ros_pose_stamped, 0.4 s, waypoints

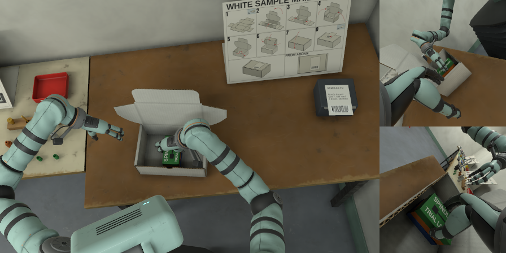R 492 66 57, 17 1 -99, -7 100 0, 51, tips 13 11 105, 18 74 105, 4 75 105. L 483 266 131, 1 -9 -100, -10 99 -9, 70, tips 13 2 105, 18 -81 106, 3 -80 105. Base. Camera 62 -157 1189, 41 14 -90, 14 -99 -9
right_pose: {position: {x: 0.4916, y: 0.0659, z: 0.0567}, orientation: {x: -0.034, y: 0.996, z: 0.002, w: 0.086}}
right_gripper: {position: 0.0513}
right_thumb: {thumb_x: 0.0125, thumb_y: 0.0105, thumb_z: 0.1047}
right_index: {index_x: 0.0178, index_y: 0.0743, index_z: 0.1053}
right_middle: {middle_x: 0.0037, middle_y: 0.0746, middle_z: 0.1051}
left_pose: {position: {x: 0.4826, y: 0.2660, z: 0.1314}, orientation: {x: -0.051, y: 0.998, z: -0.043, w: 0.003}}
left_gripper: {position: 0.0703}
left_thumb: {thumb_x: 0.0129, thumb_y: 0.0024, thumb_z: 0.1048}
left_index: {index_x: 0.0179, index_y: -0.0806, index_z: 0.1057}
left_middle: {middle_x: 0.0032, middle_y: -0.0805, middle_z: 0.1053}
base: {forward: 0.0000, left: 0.0000, turn_left: 0.000}

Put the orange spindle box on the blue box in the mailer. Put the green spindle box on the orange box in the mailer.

right_pose: {position: {x: 0.4916, y: 0.0659, z: 0.0569}, orientation: {x: -0.034, y: 0.996, z: 0.002, w: 0.086}}
right_gripper: {position: 0.0611}
right_thumb: {thumb_x: 0.0125, thumb_y: 0.0034, thumb_z: 0.1046}
right_index: {index_x: 0.0178, index_y: 0.0799, index_z: 0.1053}
right_middle: {middle_x: 0.0037, middle_y: 0.0809, middle_z: 0.1051}
left_gripper: {position: 0.0705}
left_index: {index_x: 0.0179, index_y: -0.0813, index_z: 0.1055}
left_middle: {middle_x: 0.0032, middle_y: -0.0807, middle_z: 0.1053}
base: {forward: 0.0000, left: -0.0002, turn_left: 0.000}
